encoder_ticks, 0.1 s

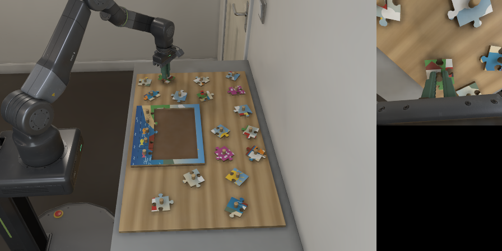R joints -52 58 64 0 59 89, 495 449 43, 0 0 -100, -61 -80 0, 12. Torso joints 506. Base. Camera 521 -913 975, 4 74 -67, 100 -6 -1
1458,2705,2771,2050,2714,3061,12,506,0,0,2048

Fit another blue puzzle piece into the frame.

1467,2666,2792,2050,2733,3024,0,506,0,0,2048
